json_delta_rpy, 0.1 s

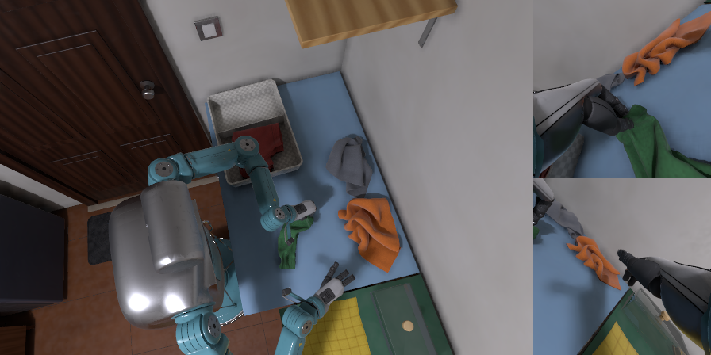R 520 -242 903, 36 10 -93, 89 24 38, 0, tips 64 96 80, 23 81 105, 5 85 111. L 528 28 842, 17 4 -98, -96 -24 -17, 1, tips 15 -34 125, 21 -50 126, 8 -50 127. Base. Camera 358 -256 2044, 5 37 -93, 95 -32 -7

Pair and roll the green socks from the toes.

{"left": {"position": {"x": -3.6, "y": -1.0, "z": 1.9}, "rotation": {"roll": 0.6, "pitch": -2.3, "yaw": -0.1}, "grip": 0.00}}
